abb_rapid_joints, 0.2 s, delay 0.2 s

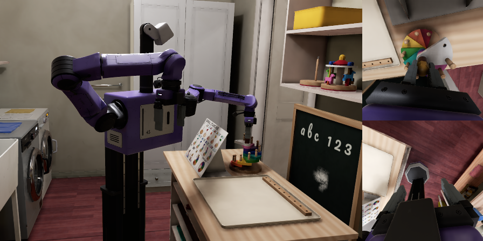R joints 151 48 61 114 -10 -115 95, 385 -175 1258, 0 0 -100, 0 -100 0, 94. L joints 80 129 88 84 -53 -97 19, 122 748 1013, 0 0 -100, -58 82 0, 29. Torso joints 829. Base. Camera 1172 -947 1505, -68 71 -21, 72 69 3
T_ROB_R: MoveAbsJ [151.3,47.6,60.8,113.9,-9.5,-114.6,94.8], vmax, fine, tool0;
T_ROB_R: g_MoveTo 94.0;
T_ROB_L: MoveAbsJ [80.0,128.8,87.8,83.7,-53.1,-97.1,19.1], vmax, fine, tool0;
T_ROB_L: g_MoveTo 28.8;
Set_torso [829.0];
Set_base [0.0,0.0,0.0];

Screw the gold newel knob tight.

T_ROB_R: MoveAbsJ [150.9,47.7,60.7,114.1,-10.1,-114.2,94.7], vmax, fine, tool0;
T_ROB_L: MoveAbsJ [92.1,129.3,85.6,83.8,-57.7,-104.7,-32.4], vmax, fine, tool0;
T_ROB_L: g_MoveTo 0.0;
Set_torso [831.5];
